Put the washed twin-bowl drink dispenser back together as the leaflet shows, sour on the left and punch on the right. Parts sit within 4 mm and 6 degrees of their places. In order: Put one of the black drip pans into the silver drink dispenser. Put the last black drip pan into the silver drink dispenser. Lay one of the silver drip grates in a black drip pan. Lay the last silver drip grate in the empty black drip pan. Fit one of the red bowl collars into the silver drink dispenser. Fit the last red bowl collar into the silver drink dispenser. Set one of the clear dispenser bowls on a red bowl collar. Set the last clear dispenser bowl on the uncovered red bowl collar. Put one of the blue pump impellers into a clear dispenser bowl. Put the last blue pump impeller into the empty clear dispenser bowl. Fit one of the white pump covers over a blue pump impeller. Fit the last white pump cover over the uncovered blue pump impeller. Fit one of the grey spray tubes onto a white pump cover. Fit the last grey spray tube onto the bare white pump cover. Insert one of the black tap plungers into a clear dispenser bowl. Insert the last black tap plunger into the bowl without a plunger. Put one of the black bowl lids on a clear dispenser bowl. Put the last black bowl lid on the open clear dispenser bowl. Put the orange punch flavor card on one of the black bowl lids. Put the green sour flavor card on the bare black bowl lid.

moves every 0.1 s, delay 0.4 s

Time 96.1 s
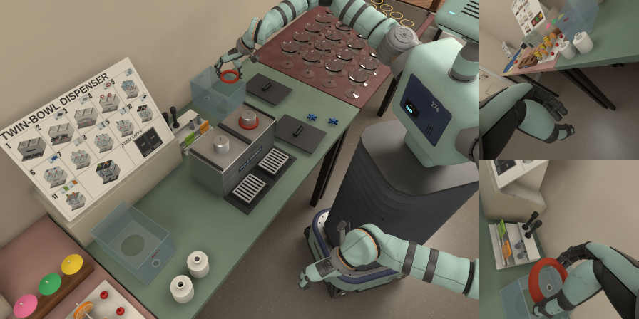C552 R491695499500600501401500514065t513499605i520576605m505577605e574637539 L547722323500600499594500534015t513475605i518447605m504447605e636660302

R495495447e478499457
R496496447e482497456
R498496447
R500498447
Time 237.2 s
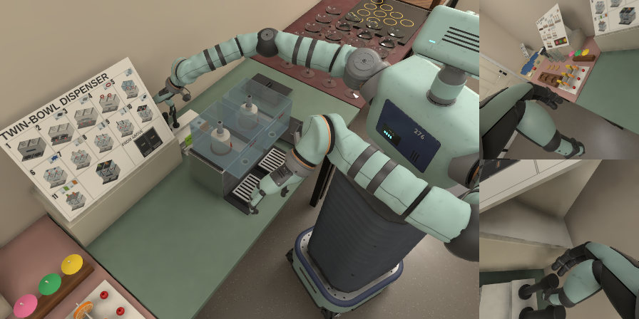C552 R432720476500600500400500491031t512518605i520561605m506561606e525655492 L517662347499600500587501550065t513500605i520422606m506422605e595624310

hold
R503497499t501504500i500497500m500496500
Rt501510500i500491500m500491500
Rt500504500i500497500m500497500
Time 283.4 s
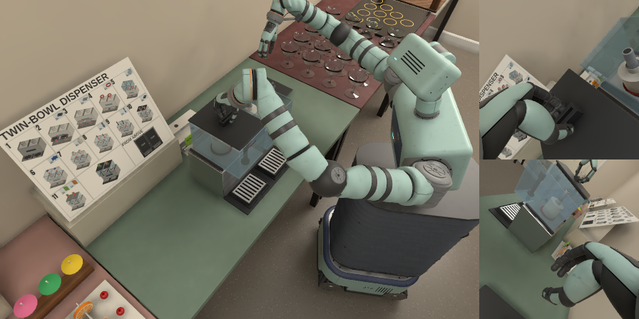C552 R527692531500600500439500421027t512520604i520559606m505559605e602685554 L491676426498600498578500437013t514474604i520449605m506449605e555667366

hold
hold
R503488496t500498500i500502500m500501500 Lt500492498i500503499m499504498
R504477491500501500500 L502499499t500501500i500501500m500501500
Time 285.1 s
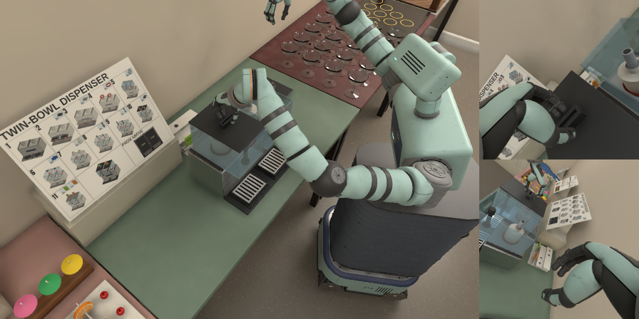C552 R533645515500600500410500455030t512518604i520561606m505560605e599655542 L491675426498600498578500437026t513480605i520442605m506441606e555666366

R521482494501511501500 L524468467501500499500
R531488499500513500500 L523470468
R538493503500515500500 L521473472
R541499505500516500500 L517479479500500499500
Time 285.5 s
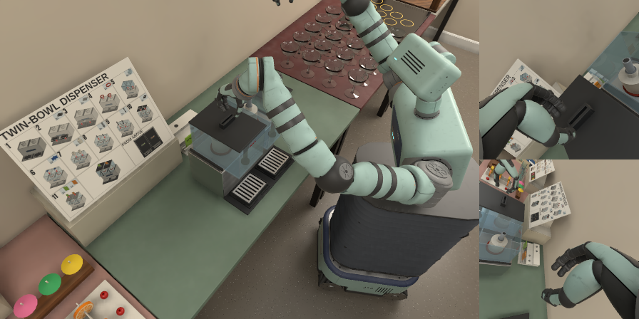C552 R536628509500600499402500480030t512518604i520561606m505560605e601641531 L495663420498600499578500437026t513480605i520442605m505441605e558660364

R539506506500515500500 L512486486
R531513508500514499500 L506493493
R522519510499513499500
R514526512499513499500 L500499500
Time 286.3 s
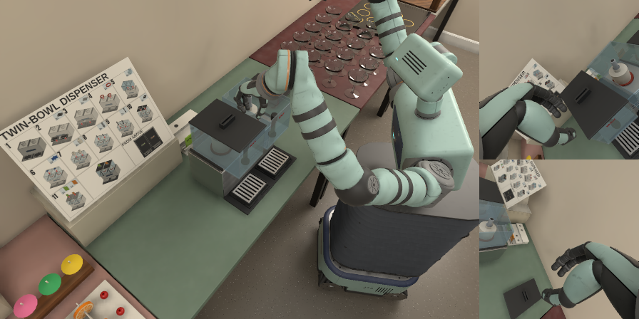C552 R562628511499600500403499522030t512518604i520561606m505560605e622637543 L508647402500600500578500437026t513480605i520442605m505441605e564653352

R487546516500515499500
R485545515500512500500
R484545515500508500500
R483545515500504500500
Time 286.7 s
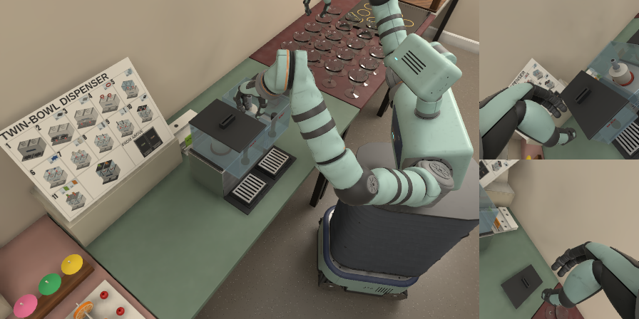C552 R563647518499600500410499544030t512518604i520561606m505560605e628645551 L508647403500600500578500437026t513480605i520442605m505441605e564653352

R482545515
R482545515
R482545514500500501500
R482544514
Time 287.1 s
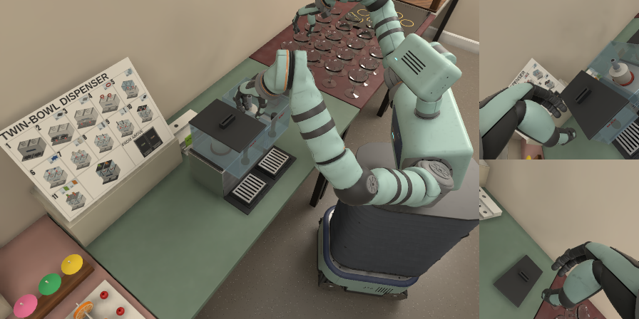C552 R556668525500600500420500560030t512518604i520561606m505560605e628652556 L507647403500600500578500437026t513480605i520442605m505441605e564653352

R482544515
R482545515
R482545515
R483545515
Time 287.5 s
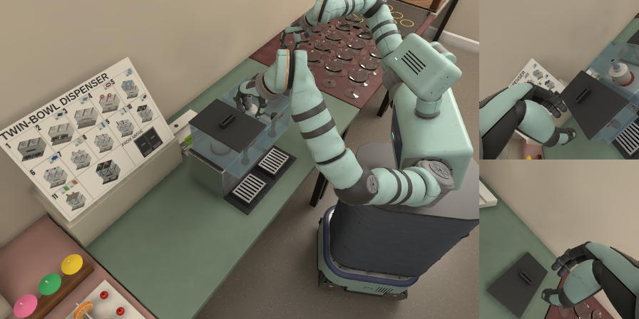C552 R547689532500600500421500561030t512518604i520561606m505560605e628659559 L507647403500600500578500437026t513480605i520442605m505441605e564653352

R485545515
R488544514
R490540514
R494530511
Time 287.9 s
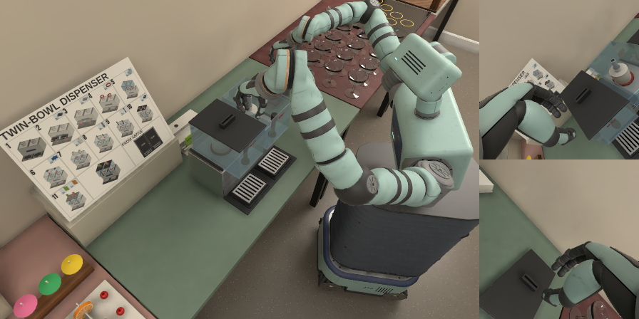C552 R539710539500600500421500561030t512518604i520561606m505560605e624666560 L507647403500600500578500437026t513480605i520442605m505441605e564653352

R498519507
R500508503
R500501500
hold
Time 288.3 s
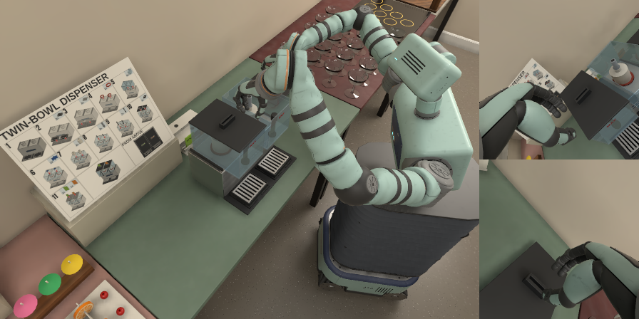C552 R533730546500600500421500561030t512518604i520561606m505560605e620672561 L507647403500600500578500437026t513480605i520442605m505441605e564653352

L501499499501500500500
hold
hold
R501503500
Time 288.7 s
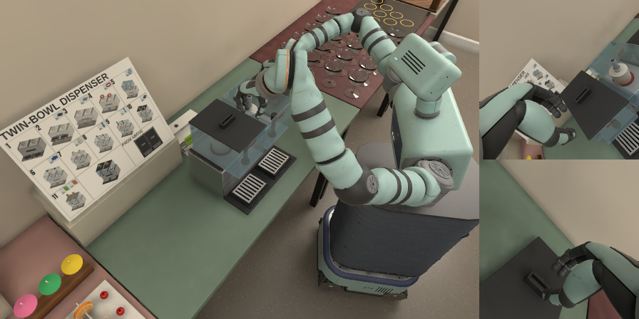C552 R532736548500600500421500561030t512518604i520561606m505560605e619674561 L507647403500600500578500437026t513480605i520442605m505441605e564653352

R501510500
R501515500
R501516500
R501514499
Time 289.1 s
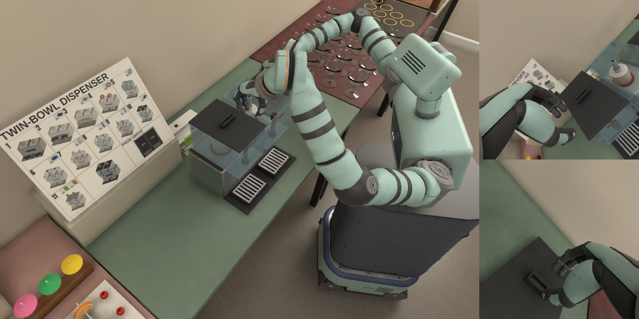C552 R532736548500600500421500561030t512518604i520561606m505560605e619674561 L507647403500600500578500437026t513480605i520442605m505441605e564653352

R501510499
R501504499
hold
R501498499
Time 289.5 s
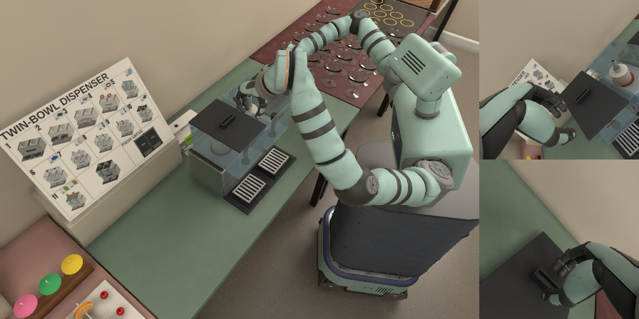C552 R532742548500600500421500561030t512518604i520561606m505560605e618677561 L507647403500600500578500437026t513480605i520442605m505441605e564653352

hold
Rt500503500i500496500m500498500
Rt500505500i500494500m500496500
Ri500494500m500496500
Rt500504500i500494500m500496500
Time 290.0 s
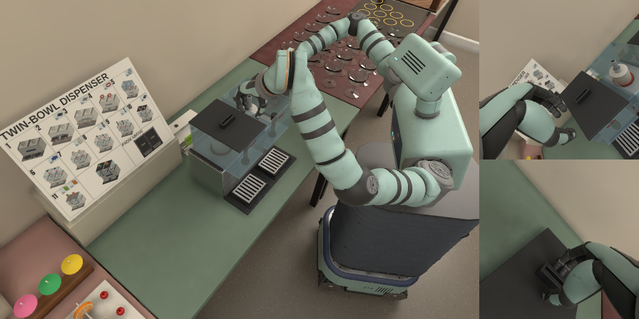C552 R532746548500600500421500561030t512518604i520561606m505560605e617678561 L507647403500600500578500437026t513480605i520442605m505441605e564653352

Rt500504500i500494500m500496500
Rt500504500i499494499m500496500
Rt500501500i499500499m500495500
Rt500499500m500495500
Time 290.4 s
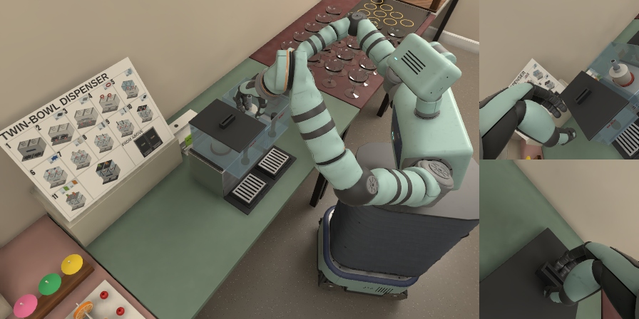C552 R532746548500600500421500561021t512522604i520555606m505557605e617678561 L507647403500600500578500437026t513480605i520442605m505441605e564653352

Rt500501500i500499500m500499500
Rt501508498i500495499m500499499
Rt502515496i499493498m500496497
Rt502518494i499492497m500493496
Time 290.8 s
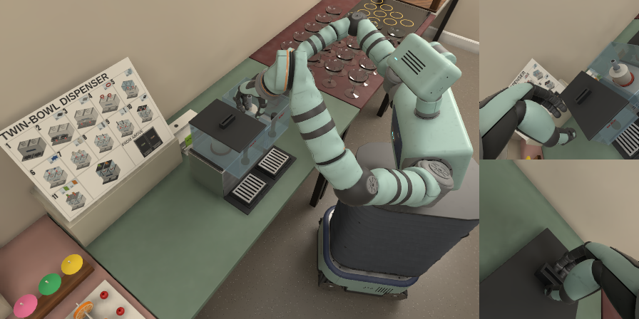C552 R532746548500600500421500561016t512523605i520552605m505552605e617678561 L507647403500600500578500437026t513480605i520442605m505441605e564653352

Rm500493497
Ri499492498
hold
Ri498491497
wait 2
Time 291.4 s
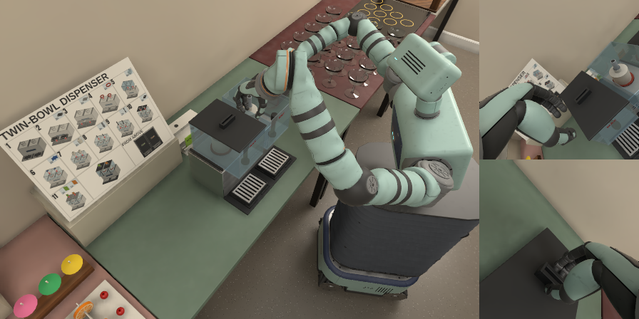C552 R532746548500600500421500561013t513526604i520551605m506551604e617678561 L507647403500600500578500437026t513480605i520442605m505441605e564653352

hold
hold
hold
hold
R500497499
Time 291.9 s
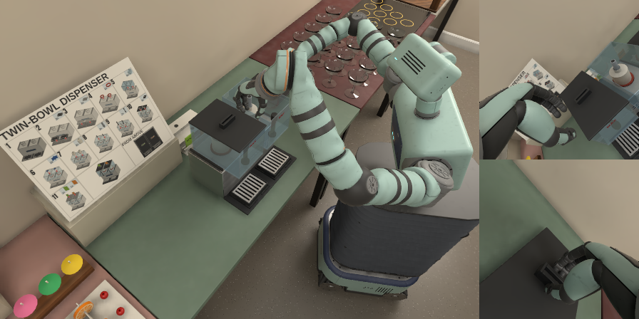C552 R532746548500600500421500561013t513526604i520551605m506551605e617678561 L507647403500600500578500437026t513480605i520442605m505441605e564653352

R500490498
R499481495
R496470488
R493460481
R492455476e486485491 Le498501503
R491453473e483484488
R491452471e483483487
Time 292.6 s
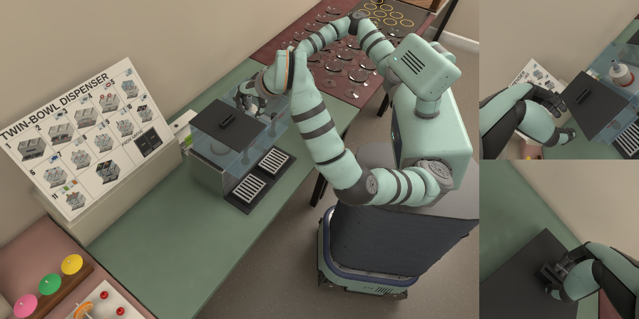C552 R531742547500600500421500561013t512526604i520551605m506551605e617677561 L507647403500600500578500437026t513480605i520442605m505441605e564653352

R492453470
R494453467
R496455466
R498456465
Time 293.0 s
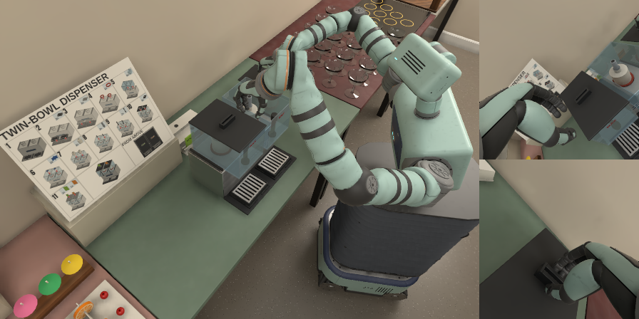C552 R527724538500600500421500561013t512526604i520551605m506551605e613671558 L507647403500600500578500437026t513480605i520442605m505441605e564653352

R500456464500501500500
R502456465
R502455465
R501456464
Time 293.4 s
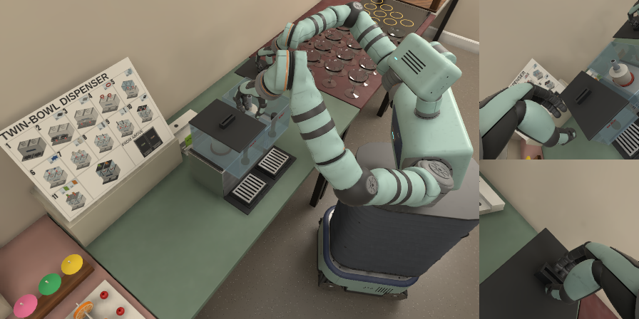C552 R524704524500600500421500561013t512526604i520551605m506551605e606663551 L507647403500600500578500437026t513480605i520442605m505441605e564653352

R501459462
R501465460
R501472458
R500482456
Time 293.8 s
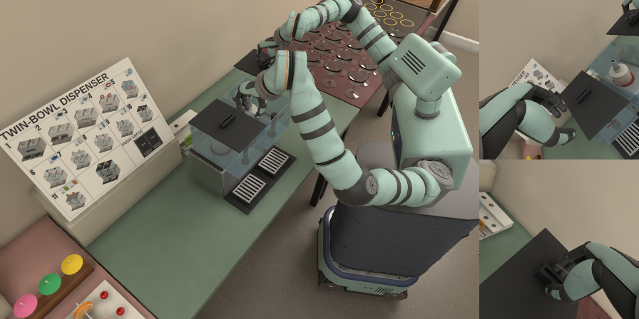C552 R524685508500600500422500562013t512526604i520551605m506551605e600653541 L507647403500600500578500437026t513480605i520442605m505441605e564653352

R500491454
R500500451
R499505449
R499504450
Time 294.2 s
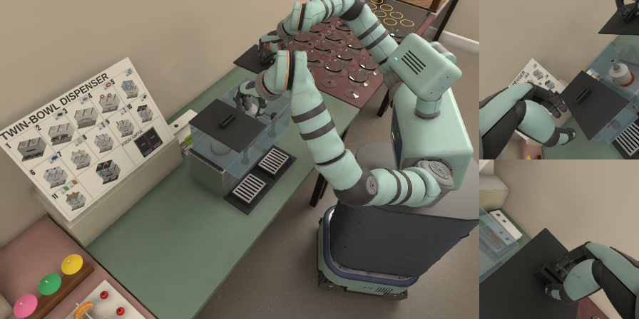C552 R524670490500600500422500562013t512526604i520551605m506552605e595643527 L507647402500600500578500437026t513480605i520442605m505441605e564653352

R500502455
R502500467t503515495m499493497
R503500479
R502499491
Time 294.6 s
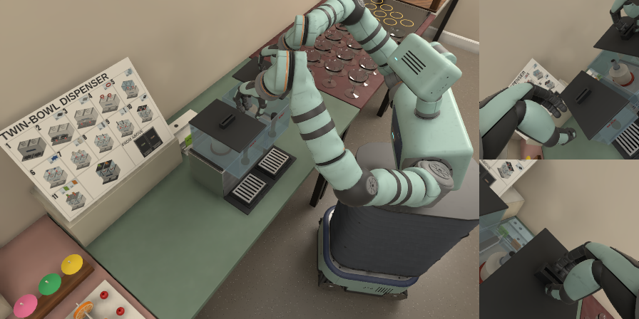C552 R523670469500600500422500562013t512526604i520551605m506552605e590638510 L507647402500600500578500437026t513480605i520442605m505441605e564653352

hold
hold
R502498501
hold
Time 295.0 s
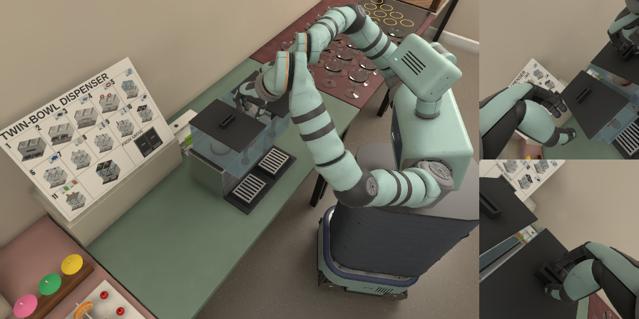C552 R523671453500600501422500562013t513526604i520551605m506551605e588638497 L507647402500600501578500437026t513480605i520442605m505441605e564653352

hold
R502498502
R502498503
hold
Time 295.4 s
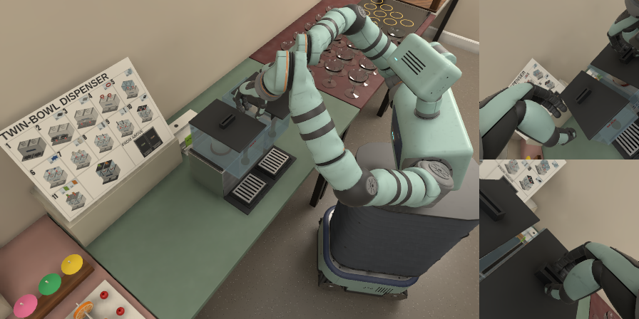C552 R523671452500600500422500562013t513525604i520551605m505551605e587638497 L507647402500600501578500437026t513480605i520442605m505441605e564653352

hold
R502498501
hold
R498498502
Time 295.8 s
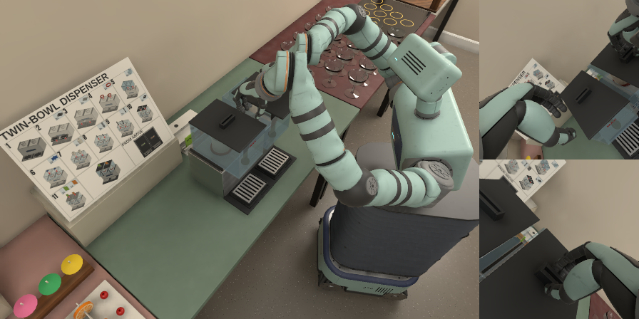C552 R523671452500600500421500562013t513525604i520551605m505551605e588638497 L507647402500600501578500437026t513480605i520442605m505441605e564653352

R492499505
R487501507500500501500
R484503508500500502500
R487505507
R494507505
R499505502
